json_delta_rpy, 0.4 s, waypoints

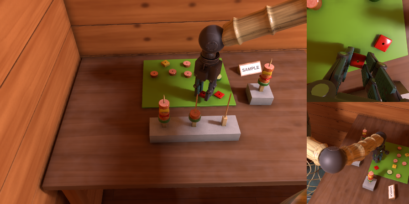R 721 -221 46, 1 0 -100, -83 -56 -1, 30. Base. Camera 128 192 725, 66 -23 -72, -36 -93 -4

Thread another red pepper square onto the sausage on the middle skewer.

{"arm": {"position": {"x": -32.7, "y": 30.4, "z": 78.3}, "rotation": {"roll": -0.1, "pitch": 0.2, "yaw": 13.0}, "grip": 0.20}}
